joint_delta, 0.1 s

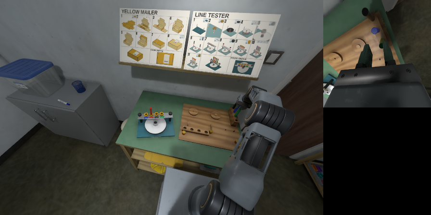R joints 22 53 63 3 41 -7, 673 -243 180, 36 -11 -93, -30 -95 -1, 30. Torso joints 548. Base. Camera 17 184 774, 65 15 -74, 22 -98 0

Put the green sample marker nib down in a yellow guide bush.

R512522460504516487500 B500500500
